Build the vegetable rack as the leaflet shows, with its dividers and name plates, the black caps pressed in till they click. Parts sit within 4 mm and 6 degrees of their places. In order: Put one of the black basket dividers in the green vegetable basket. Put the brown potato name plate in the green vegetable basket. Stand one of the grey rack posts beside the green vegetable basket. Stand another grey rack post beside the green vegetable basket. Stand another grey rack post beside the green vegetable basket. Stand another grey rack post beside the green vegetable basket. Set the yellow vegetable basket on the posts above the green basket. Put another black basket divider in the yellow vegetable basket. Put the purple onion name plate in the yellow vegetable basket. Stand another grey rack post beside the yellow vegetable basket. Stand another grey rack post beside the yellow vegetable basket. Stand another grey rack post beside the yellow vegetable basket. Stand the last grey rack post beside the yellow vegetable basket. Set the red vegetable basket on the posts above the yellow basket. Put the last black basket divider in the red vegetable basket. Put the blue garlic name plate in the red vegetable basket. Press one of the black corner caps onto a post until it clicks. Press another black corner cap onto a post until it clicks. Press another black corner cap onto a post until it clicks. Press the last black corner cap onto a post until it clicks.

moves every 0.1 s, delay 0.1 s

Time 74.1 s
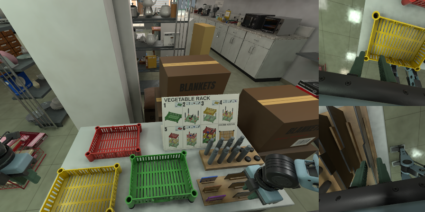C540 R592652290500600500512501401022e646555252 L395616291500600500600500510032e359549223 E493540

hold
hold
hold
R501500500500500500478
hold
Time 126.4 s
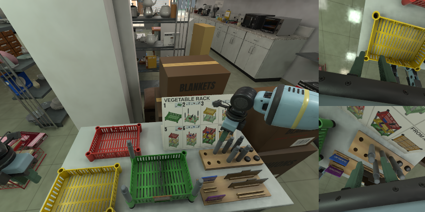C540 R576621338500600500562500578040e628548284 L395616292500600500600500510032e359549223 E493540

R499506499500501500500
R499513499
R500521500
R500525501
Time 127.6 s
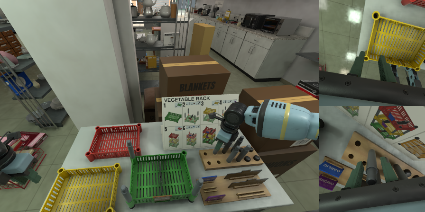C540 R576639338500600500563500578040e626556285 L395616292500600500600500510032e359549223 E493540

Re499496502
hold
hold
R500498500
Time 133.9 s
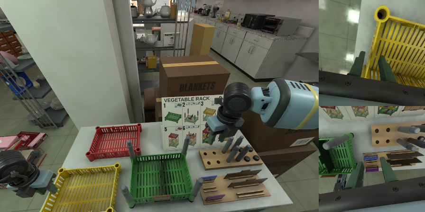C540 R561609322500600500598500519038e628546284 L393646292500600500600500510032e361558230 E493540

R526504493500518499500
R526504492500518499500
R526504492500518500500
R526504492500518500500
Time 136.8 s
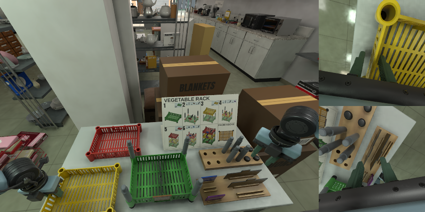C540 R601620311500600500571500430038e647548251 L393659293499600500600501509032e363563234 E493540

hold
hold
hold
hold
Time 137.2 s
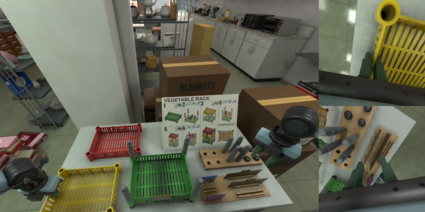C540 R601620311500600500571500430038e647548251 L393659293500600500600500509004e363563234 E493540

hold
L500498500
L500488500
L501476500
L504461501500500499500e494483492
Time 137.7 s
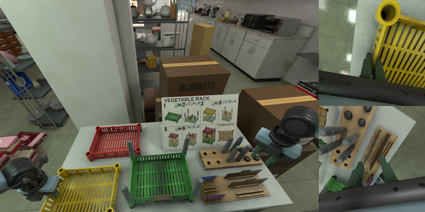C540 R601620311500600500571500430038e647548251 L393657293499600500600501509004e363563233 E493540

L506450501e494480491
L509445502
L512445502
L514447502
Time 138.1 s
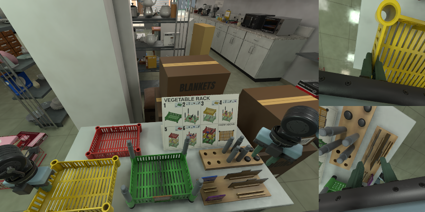C540 R601620310500600500571500430038e647548250 L396634293499600500600501509004e360554229 E493540

L514446502
L514446502
L514449502
L513456502
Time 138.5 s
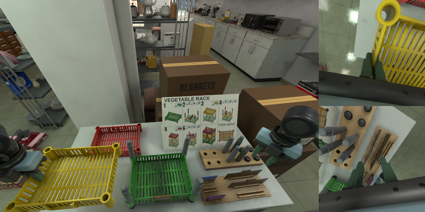C540 R601620310500600500571500430038e647548250 L401614294499600500600501509004e360550228 E493540

L514467502e502490509
L522481504e504493516
L532492505e507497524
L543498506e511501533
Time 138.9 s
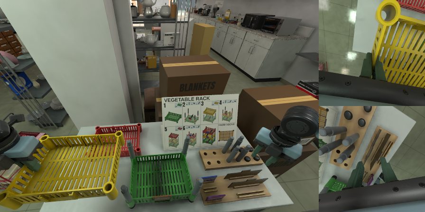C540 R601620311500600500571500430038e647548251 L410599295499600500600501509004e362546237 E493540

L551500508e516501541
L555500508e521501545
L556500508e525501545
L555499508e528502543
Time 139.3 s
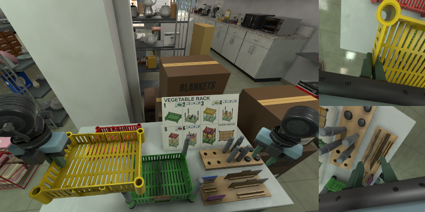C540 R601619310500600500571500430038e647548250 L429599297498600499600502509004e368546250 E493540

L555500508e532502542
L555500508e535501541
L554500508e538501538
L552502507e538503533
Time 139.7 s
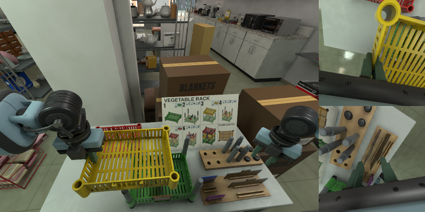C540 R601620310500600500571500430038e647548250 L455599301499600499600501509004e387547274 E493540

L546505506501500498500e535504526
L531513504
L516517503
L505512501
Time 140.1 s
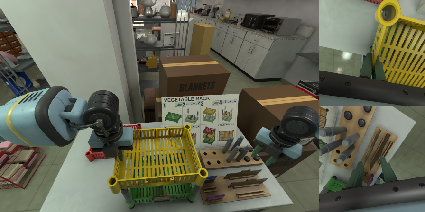C540 R601620311500600500571500430038e647548251 L471602303499600500600501510004e397549282 E493540

hold
L500499500500500499500
hold
hold
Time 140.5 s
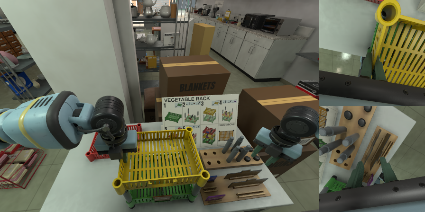C540 R601620311500600500571500430038e647548251 L473606304499600500600501509004e398551283 E493540

L501498502500500498500
L502498504
L503498505500501498500
L503499504500501498500
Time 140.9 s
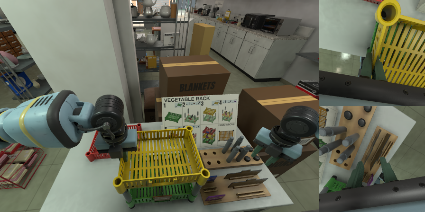C540 R601620311500600500571500430038e647548251 L473605305500600499600500509004e399551283 E493540

L502500503
L501502501
L500503500
L500504500
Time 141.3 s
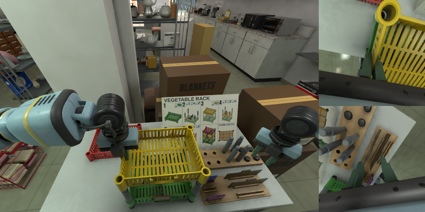C540 R601620311500600500571500430038e647548251 L474606306501600499600499509004e399551283 E493540

L500504500
L500504500
L500504500
L500505500
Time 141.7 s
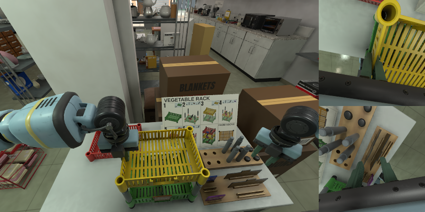C540 R601620311500600500571500430038e647548251 L474608306501600499600499509004e399552283 E493540

L500505500
L500504499
L501504499
L501504500
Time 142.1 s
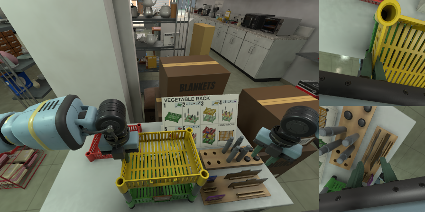C540 R601620311500600500571500430038e647548251 L474610306501600499600499509004e399554283 E493540

L501504500
L500504500
L500505500
L500504500
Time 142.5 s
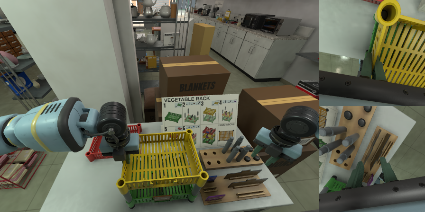C540 R601620311500600500571500430038e647548251 L474612306501600499600499509004e399555283 E493540

L501504500
L500504500
hold
L500499500
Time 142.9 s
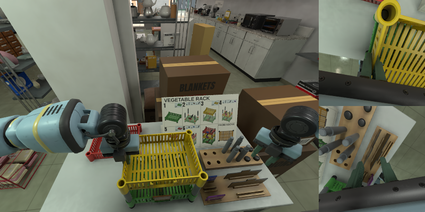C540 R601620311500600500571500430038e647548251 L474613306501600500600499509004e399555283 E493540

hold
hold
hold
hold
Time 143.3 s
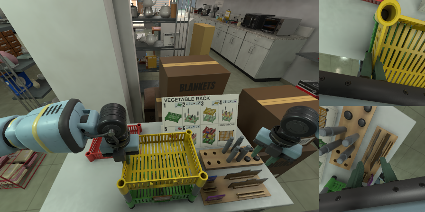C540 R601620310500600500571500430038e647548250 L474613306501600500600499509004e399555282 E493540

hold
R498503498500504500484 L501500500500500500528
R496506496500508500500 L501498499
R494510493500513500500 L500489499
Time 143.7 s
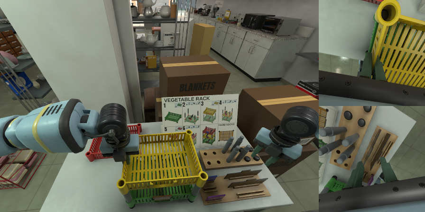C540 R601621310500600500568500427028e647548251 L474613306501600500600499509015e400555283 E493540

R492513491500516500500 L499477500
R491515490500518500500 L498466501500499500500
R491516490500518500500 L495463500500497500500
R491517491500519499500 L487472501500491500500
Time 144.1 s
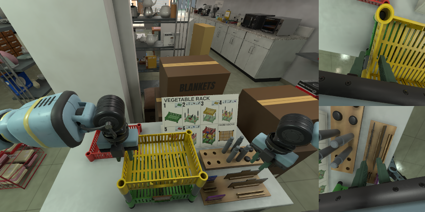C540 R597626306500600500549500413022e647549251 L473602306501600500600499510032e398549283 E493540

R491518491500519499500 L478485501500486500500
R491519490501518500500 L472496502500482500500
R491519490501517500500 L471501502500481500500
R494519493500514500500 L471505501500481500500
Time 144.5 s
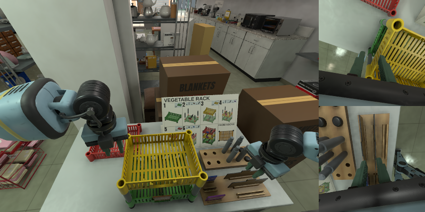C540 R594633302500600500527500404022e646550253 L465596306501600500596499528032e392547279 E493540

R496517496500509500500 L471506501500481500500
R498511498500504500500 L470507502499480501500
L470507502499481501500
L470508502500481500500e482500481
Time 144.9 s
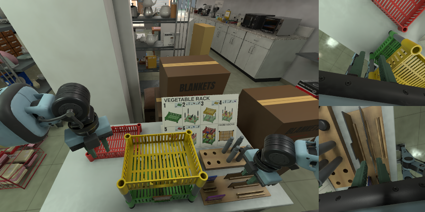C540 R592640300500600500512500401022e645553255 L451599307501600500582499557032e381549269 E493540

L471508501501480500500
L471507501500480501500
L471507501500481501500
L470507502500481500500
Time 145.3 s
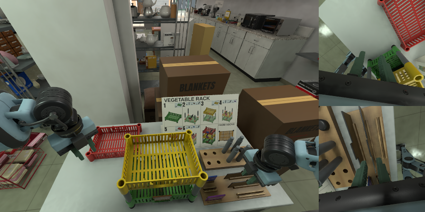C540 R592640300500600500513500401022e645552255 L440602308501600500565499576032e376549263 E493540

L470507502500481500500
L470508502500481500500
L471508502500481501500
L471507502500481501500
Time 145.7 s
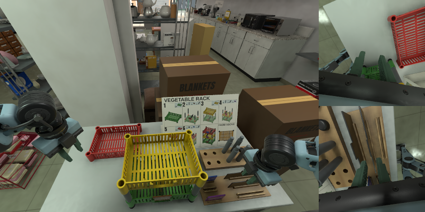C540 R592640300500600500513500401022e645552255 L427605309501600500540499592032e370550255 E493540

L471507502500481500500
L470508502500481500500
L470509502500480501500
L471511502500481501500e494499487
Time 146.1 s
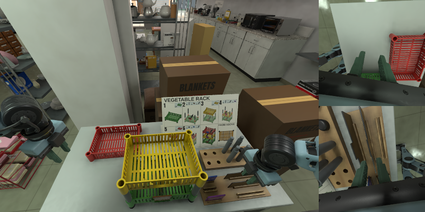C540 R592640300500600500513500401022e645552255 L412609310500600500509500600032e366551246 E493540

L473513502500482500500
L479515501500486500500
L486515500500491500500
L493510500500496500500
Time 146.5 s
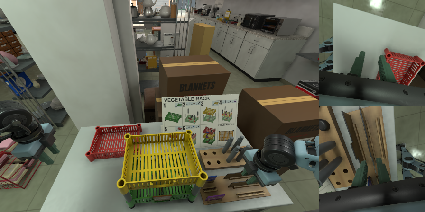C540 R592640300500600500513500401022e645553255 L402614310500600500487500599032e365552243 E493540

hold
hold
hold
R500507499500501500500
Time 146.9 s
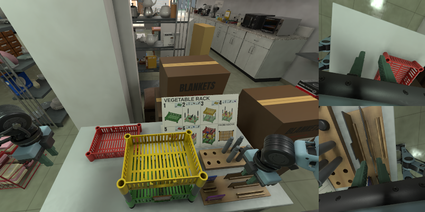C540 R592640300500600500513500401022e645553255 L401616310500600500483500599032e364552242 E493540

R501516499
R500524500
R500527500
R500524500
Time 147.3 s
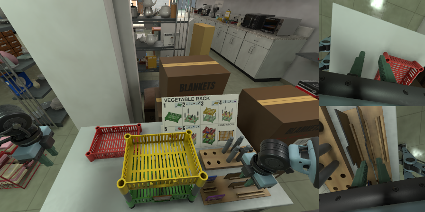C540 R592648300500600500512500401022e644554257 L401616310500600500483500599032e364552242 E493540

R500518500
R500510500
hold
hold
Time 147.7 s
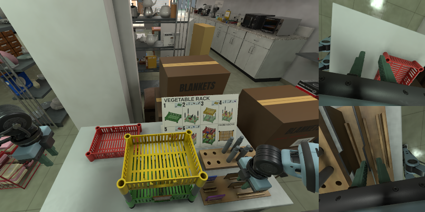C540 R592654300500600500512500401022e643557259 L401616310500600500483500599032e364552242 E493540

hold
R500499500500500500478
Re500497502
R500500500
hold
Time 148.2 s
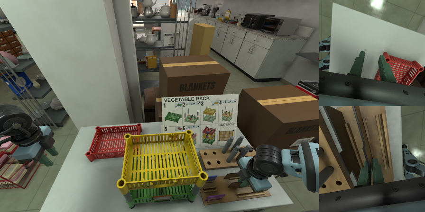C540 R592654300500600500512500401002e643556260 L401616310500600500483500599032e364553242 E493540

R500494500
R500484500
R497471500500499500500
R492458500500497500500
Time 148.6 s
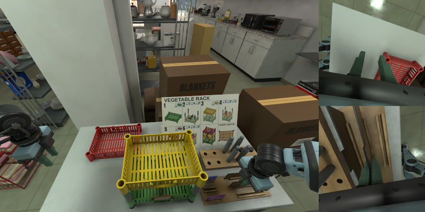C540 R592649300500600500512500401002e644554257 L401616310500600500483500599032e364552242 E493540

R485452500500494500500
R478452500500490500500
R474453501500488499500
R472454501500488499500
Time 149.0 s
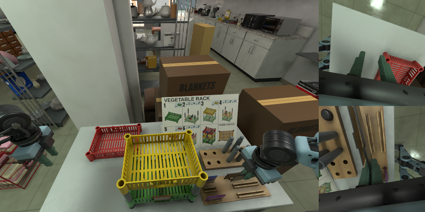C540 R586631300500600501521501402002e645551256 L401616310500600500483500599032e364552242 E493540

R470454501500487500500e492490520
R470455501500487500500e489488524
R470455501501487500500
R470456500500487500500
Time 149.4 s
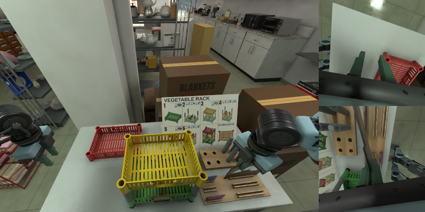C540 R574612301501600502539501408002e641548265 L401616311500600500483500599032e364552242 E493540

R470455500500487500500
R471457500501487499500
R474464500501488499500
R478476500500491500500e483484520
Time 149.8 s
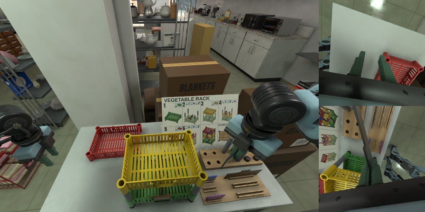C540 R561593301501600503556502417002e634542276 L401617311500600500483500599032e364553242 E493540

R477487500500491500500e482489520
R472495501500488500500e477494524
R465499501501484500500
R460500500501482499500
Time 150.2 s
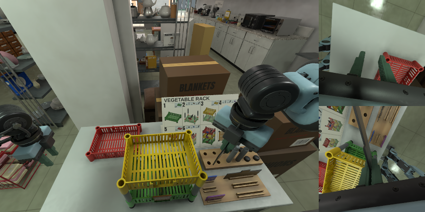C540 R550586301501600504568502427002e625538286 L401616311500600500483500599032e364552242 E493540

R458499500501482499500
R458499500501482500500
R458500500501482500500
R458500499501481500500
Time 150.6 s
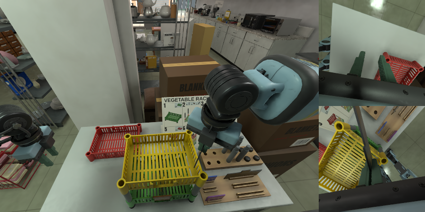C540 R533585301501600505585502448002e609536299 L401616310500600500483500599032e364552242 E493540

R458500499501481499500e458495518
R458499499501482499500e458494515
R458499500501482500500e458496512
R458500500501482500500
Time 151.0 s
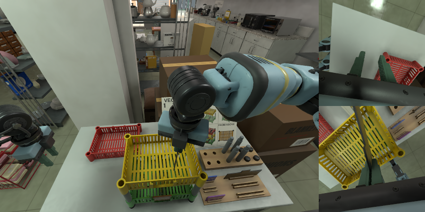C540 R513585300501600507597501477002e586534308 L401616310500600500483500599032e364553242 E493540

R459503499501482500500
R461506499501483500500
R469511500501486500500
R481517500501491500500
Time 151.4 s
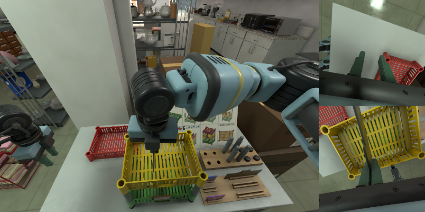C540 R497586300500600508600500500002e573535310 L401616310500600500483500599032e364552242 E493540

R492516500
R498508500500499500500
hold
hold
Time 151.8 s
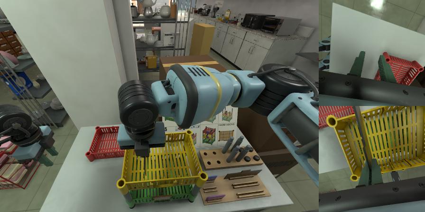C540 R492592300499600509600500509002e568538311 L401616310500600500483500599032e364552242 E493540

hold
R499502499
R499504498
R499505497499499501500
R498504497
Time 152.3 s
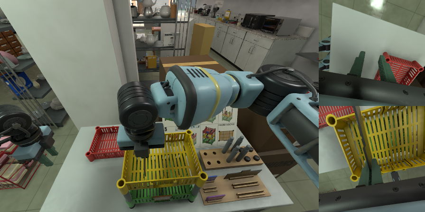C540 R492593299499600509600500509002e568539311 L401616310500600500483500599032e364552242 E493540

R499504498
R499505499
R500506499
R500505499
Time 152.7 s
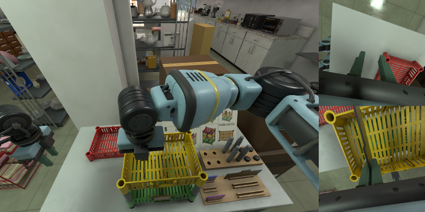C540 R491595298498600508600501509002e567540311 L401616310500600500483500599032e364552242 E493540

R500504499
R500504498
R500504498
R500503499499500500500
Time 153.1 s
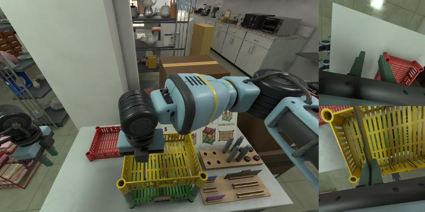C540 R491597298498600508600501509002e567541311 L401616310500600500483500599032e364552242 E493540

R500503500497500500500
R500503500496500499500
R500503501496500499500
R500504501496500500500
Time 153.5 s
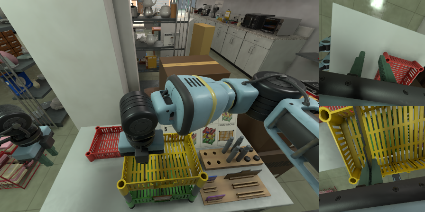C540 R491598298499600504600501509002e567543311 L401616310500600500483500599032e364552242 E493540

R500505501497500500500
R500505501498500500500
R500505501
R500505501499500500500
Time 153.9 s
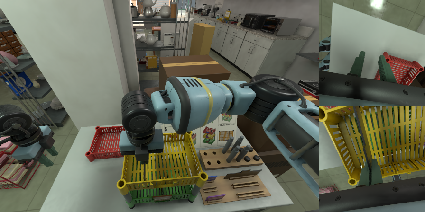C540 R491600298499600500600501509002e568545311 L401616310500600500483500599032e364552242 E493540

R500505500
R500506500e500499500
R500506500
R500505500
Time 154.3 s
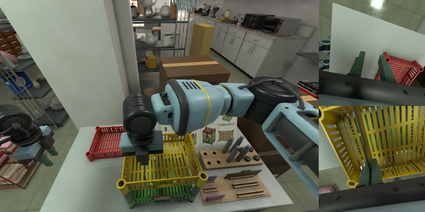C540 R491603298499600499600501509002e568546311 L401616310500600500483500599032e364552242 E493540

R500505500
R500505500
R500505500
R500505500
